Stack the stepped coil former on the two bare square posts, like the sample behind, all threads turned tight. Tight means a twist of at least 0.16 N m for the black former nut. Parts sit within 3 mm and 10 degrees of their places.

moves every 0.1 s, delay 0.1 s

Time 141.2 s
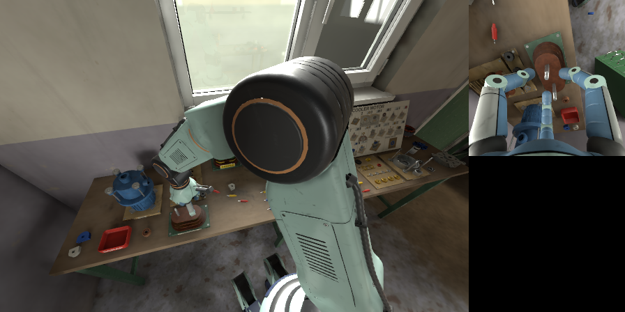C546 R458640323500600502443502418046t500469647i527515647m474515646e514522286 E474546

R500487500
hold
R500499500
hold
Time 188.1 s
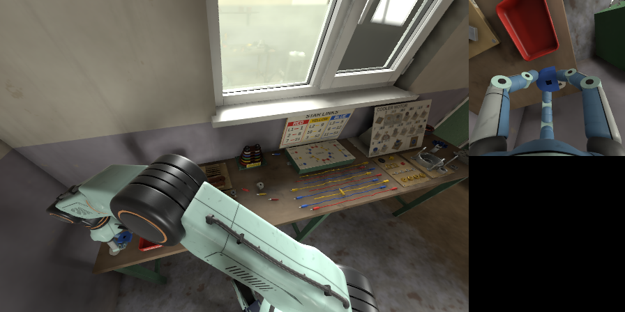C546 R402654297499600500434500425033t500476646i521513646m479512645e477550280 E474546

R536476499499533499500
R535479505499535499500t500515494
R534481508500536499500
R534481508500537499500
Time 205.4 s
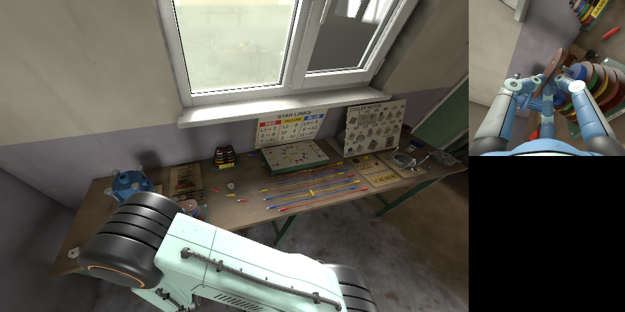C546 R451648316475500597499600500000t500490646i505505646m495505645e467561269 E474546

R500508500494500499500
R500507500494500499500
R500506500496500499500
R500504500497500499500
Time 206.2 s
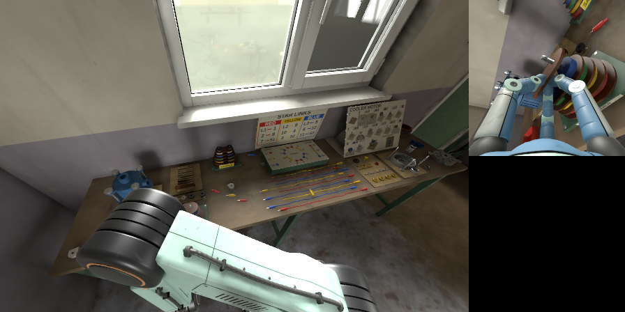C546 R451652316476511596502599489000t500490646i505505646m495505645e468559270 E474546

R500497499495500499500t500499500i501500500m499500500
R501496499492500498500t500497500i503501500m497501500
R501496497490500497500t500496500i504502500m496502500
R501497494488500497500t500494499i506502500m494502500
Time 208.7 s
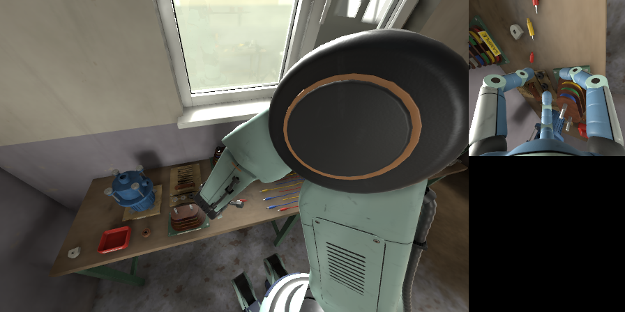C546 R481648330491590543435527429048t500468646i527516646m472516647e524516280 E474546

R511507524487519504500
R510509527486521503500
R509511528486522502500
R510513532485525502500
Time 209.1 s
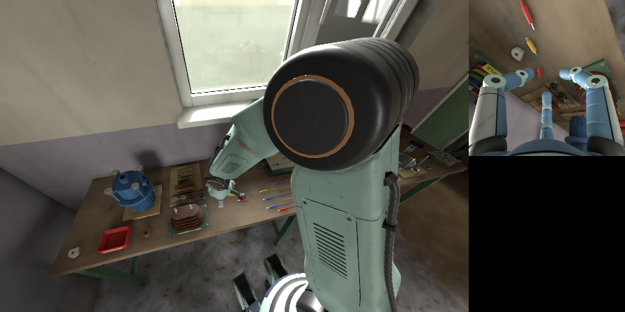C546 R486651341495597526415509448048t500468646i527516646m472516647e524519288 E474546

R512516539484531501500
R514520540486534501500
R516522537491534501500
R515520528495528500500
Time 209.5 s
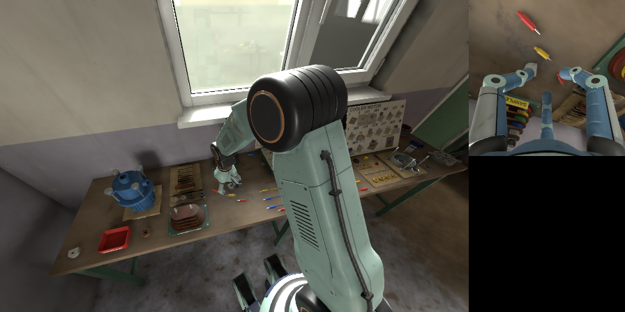C546 R492658356500600504401500489048t500468646i527516646m472516647e521530304 E474546

R511516517498518500500
R506510508500510500500
R502505503
hold
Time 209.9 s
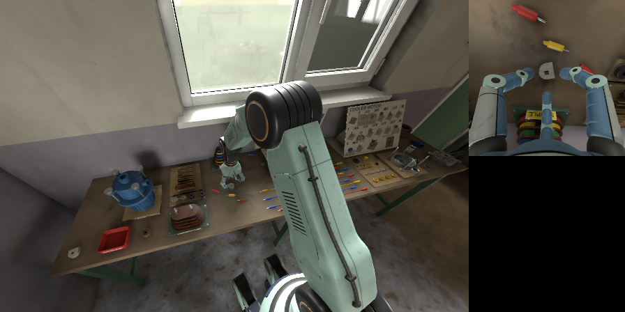C546 R497666365500600499402500520048t500468646i527516646m472516647e521537312 E474546

hold
hold
R500506500501498500500
R500512499500497500500
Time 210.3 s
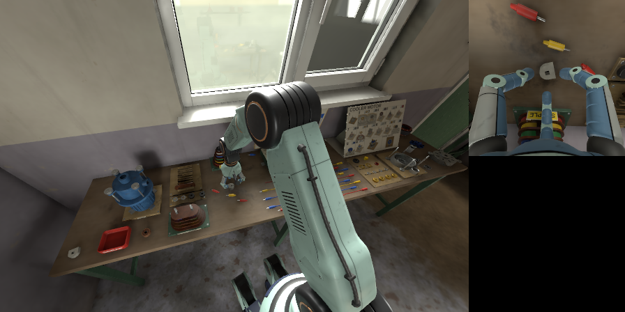C546 R497666365500600500402500520048t500468646i527516646m472516647e521537313 E474546

R500516499500497500500
R500517499500498500500t500504500i497498500m505497500
R500513500
R500508500t500504500i497498500
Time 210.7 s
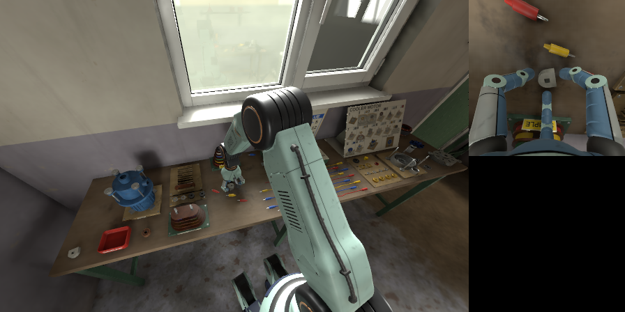C546 R497673364500600500401500516045t500470646i526516646m474515647e520541315 E474546

Rt500504501i497498501m505497500
Rt500504501i497498501m505497500
Rt500505500i496497500
Rt500506500i495497500m505497500
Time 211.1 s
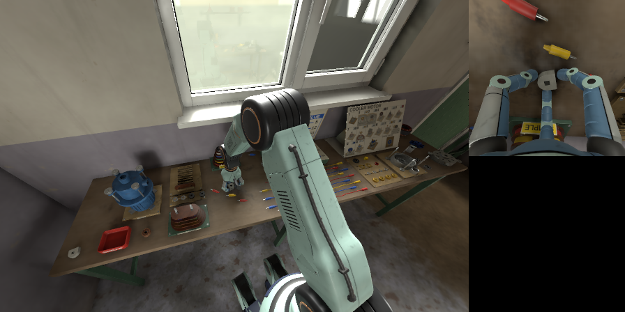C546 R497674365500600500401500516035t500475647i523514647m480512647e519542316 E474546

Rt500506500i495497500m505497500
Rt500501500i499499500m501499500
Rt500506497i492495496m508495496
Rt500512494i485491492m515491491
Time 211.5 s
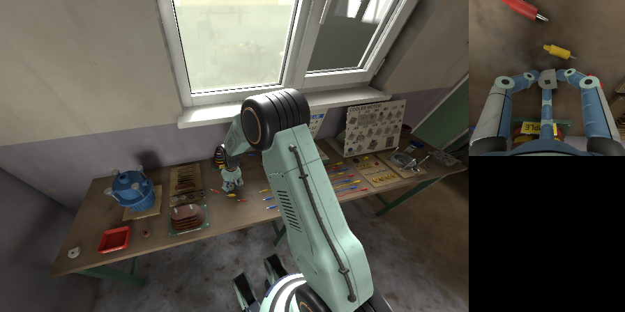C546 R497674365500600500401500516030t500478648i521512647m482511648e519542316 E474546

Rt500516492i480488489m519489488
Ri481489490
R500498500m517490490
R499494500
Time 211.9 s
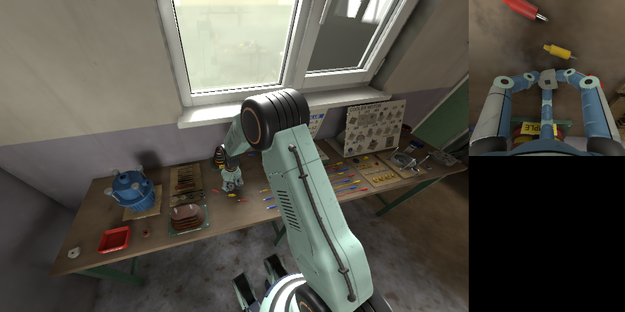C546 R497674365500600500401500516026t500479646i520511646m484510646e519542316 E474546

R496488495
R490481488500502500500
R481476480500504500500
R473474473500505500500
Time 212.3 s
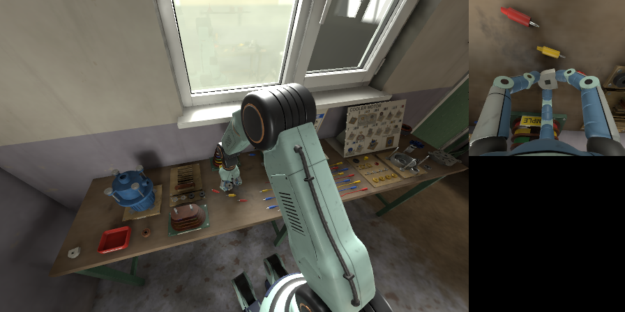C546 R493668361500600500402500518026t500479646i520511646m484510646e519538313 E474546

R469474468500506500500
R468473466499506500500
R468473466499506500500
R468472466499507500500
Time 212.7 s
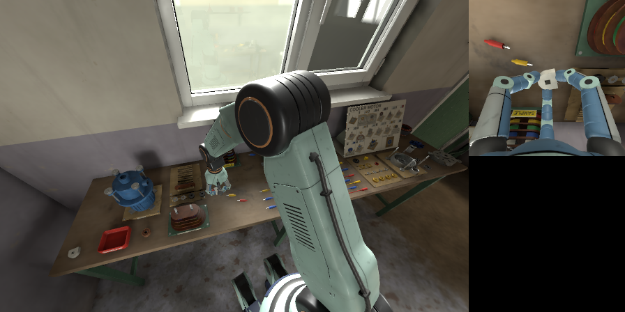C546 R480656347501600500404500527026t500479646i520511646m484510646e517530301 E474546

R468470467499507501500
R470469469499507501500
R471473470500506500500
R472483471500506500500
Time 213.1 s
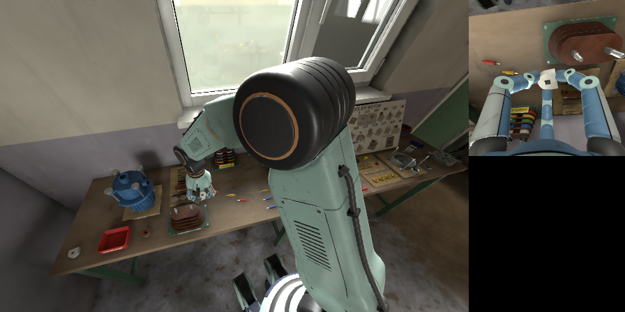C546 R466643333500600500407500537026t500479646i520511646m484510646e517523291 E474546

R476493476499505501500
R484502484499503501500
R491506491499502500500
Rm516489491
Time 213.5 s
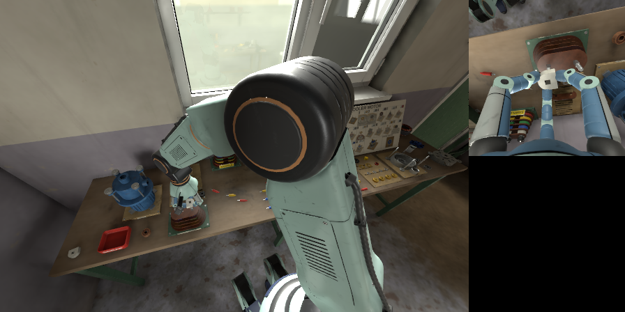C546 R458640324500600500410500543026t500479646i520511646m484510646e514522286 E474546

R499502500
hold
R500501500
hold
hold
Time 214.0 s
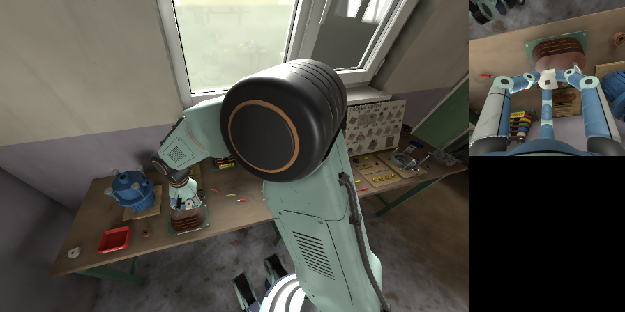C546 R457641323500600500410500544026t500479646i520512646m484510646e513523287 E474546

hold
R501500501500501500500
R501501502499502500500
R501503502
R501505502499501500500
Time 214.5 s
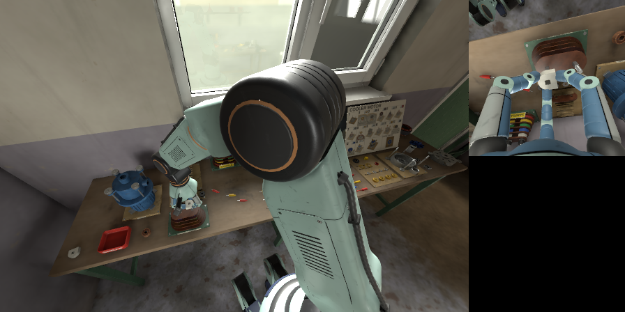C546 R457642324500600499411501545026t500479646i520512646m484510646e513523287 E474546

R500506501
R500507500
R500510500
R500513500
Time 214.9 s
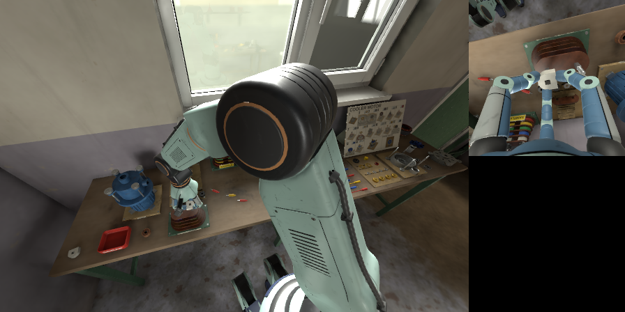C546 R457645324500600498411501546026t500479646i520512646m484510646e512524288 E474546

R500514500
R500513500
R500510500
R500507501
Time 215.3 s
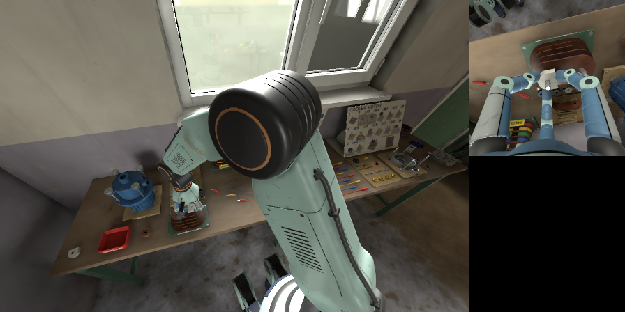C546 R458651324500600498411501546026t500479646i520512646m484510646e510526290 E474546

R500504501
hold
R500500500i481488489
hold
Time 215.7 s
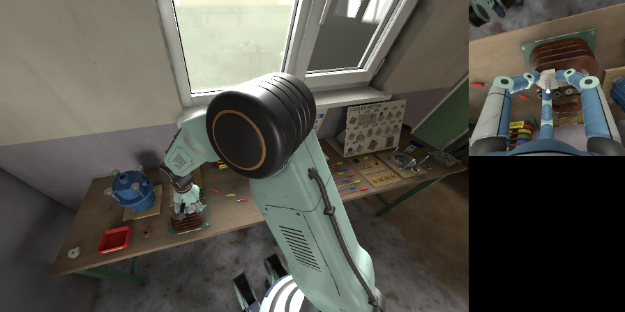C546 R457652324500600498411501546026t500479646i520512646m484510646e509527291 E474546

Rt500511495i485491493m512492494
Rt500504498i495497498m504497498
Rt500499500i501501500m499501500
Rt500497500i503502500m497502500
Rt500496500i504502500m496502500
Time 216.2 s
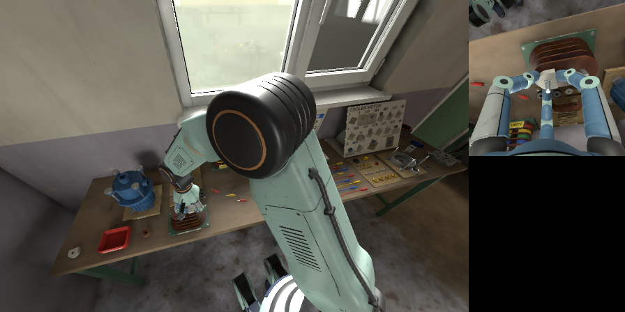C546 R457652324500600498411501546028t500478646i521512647m483510646e509527291 E474546

hold
Ri501501500m496502500
Rt500498500
hold
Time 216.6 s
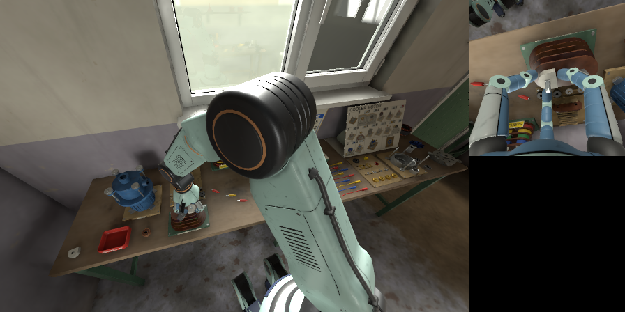C546 R457652324500600498411501546036t500474646i524514647m479512646e509527291 E474546

Rm498501500
hold
hold
R500492500
R498483499500498500500t500495500i504502500m496502500
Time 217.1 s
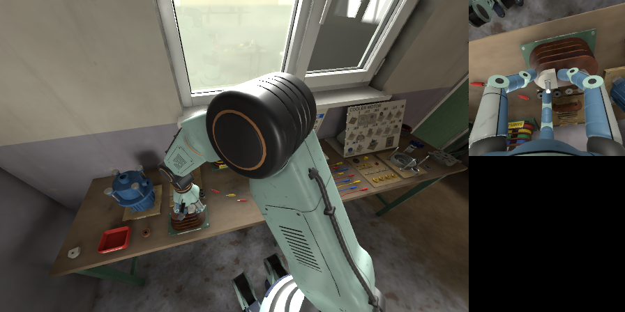C546 R458652324500600498411501546040t500473646i524514647m476514646e509527291 E474546

R491475495500492500500
R481472491500485500500
R468479486500475500500t500499500
R458489481500467500500
